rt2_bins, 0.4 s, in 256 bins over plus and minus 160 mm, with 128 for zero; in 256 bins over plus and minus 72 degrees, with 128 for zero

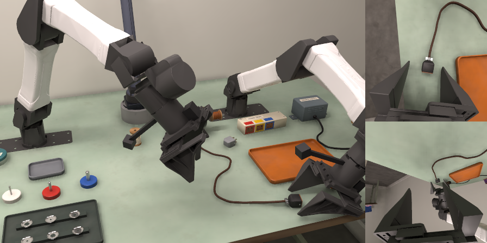R 428 33 907, 31 58 -75, -88 47 0, 75. L 495 256 818, -14 -48 -86, -97 26 1, 75. Camera 1068 -183 1403, -83 25 -50, 29 96 0

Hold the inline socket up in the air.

0 128 128 128 128 128 128 0 124 128 128 128 128 128 149
